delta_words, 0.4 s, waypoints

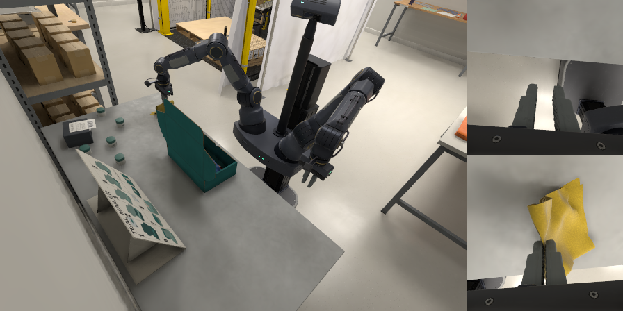R -312 799 1224, -3 100 4, -67 -5 74, 2. L 357 703 615, 0 100 1, -67 -1 74, 18. Base. Camera 885, 7 69 72, 99 -10 0

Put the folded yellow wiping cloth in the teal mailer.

R right 4 up 36 near 12 tipaway 1 tipleft 1 close 2 L right 0 B500500500
